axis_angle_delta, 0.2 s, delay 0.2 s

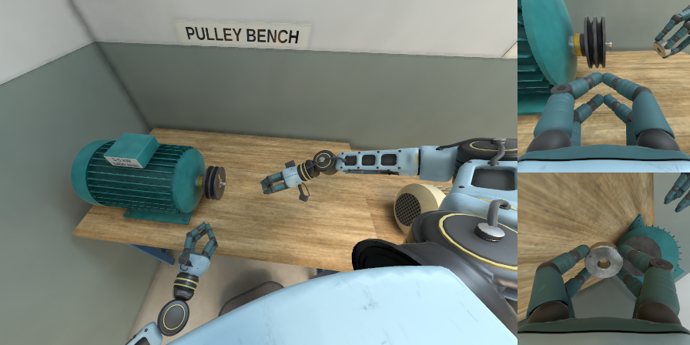R 436 -200 944, 32 69 -64, -25 72 65, 36, tips 19 -26 130, 19 26 131, -19 25 131, -19 -25 130. L 370 53 925, 85 -52 -10, -52 -85 -1, 0, tips 18 4 130, 19 -9 131, -19 -7 131, -19 6 130. Base. Head -22 52. Camera 122 -29 1484, 57 -23 -79, -38 -93 0

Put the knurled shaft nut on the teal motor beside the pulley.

right position: 3.4 8.8 0.9; rotation: 0.91 -0.41 -0.11 30.7; gripper: 2.2; thumb: 0.0 0.9 -0.2; index: 0.0 -1.5 -0.4; middle: 0.0 -1.4 -0.4; ring: 0.0 1.4 -0.4
left position: 0.0 0.0 0.0; gripper: 0.0; thumb: 0.0 -0.1 0.0; index: 0.0 0.4 -0.2; middle: 0.0 0.4 -0.1; ring: 0.0 -0.3 -0.1
base: 0.0 0.0 0.0
